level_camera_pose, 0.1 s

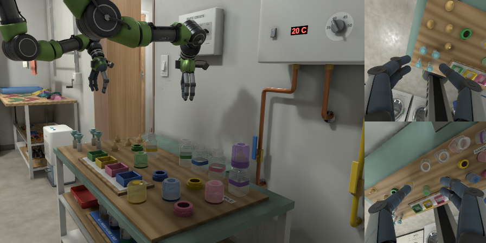R 18 104 1130, -1 100 0, 21 0 -98, 58, tips 0 -38 145, 12 37 146, -12 37 146. L -397 107 1400, -5 100 5, 75 7 -65, 57, tips 0 37 145, 12 -37 147, -12 -37 147. Base. Camera 400, 0 18 98, 100 -2 0
R504526533499600500521500402058t500500500i500500500m500500500 L401527600495600505575507435057t500500500i500500500m500500500 B500500500

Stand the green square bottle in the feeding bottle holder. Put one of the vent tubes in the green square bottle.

R506528532500600500510500401050t500504500i500495500m500495500 L393532598499600500591500458050t500495499i500505499m500505499
